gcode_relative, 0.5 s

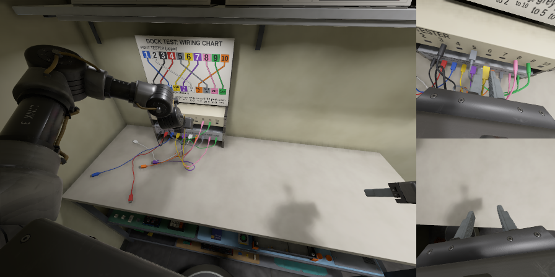R 473 -399 244, 41 14 -90, 34 -94 1, 50. L 653 296 202, 71 9 -70, 12 -99 -1, 15. Base. Camera 130 24 656, 70 21 -69, 29 -96 0

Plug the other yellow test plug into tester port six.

T2 G91 G1 X7.7 Y1.7 Z-2.9 A0.0 B0.0 C0.0 S0.2
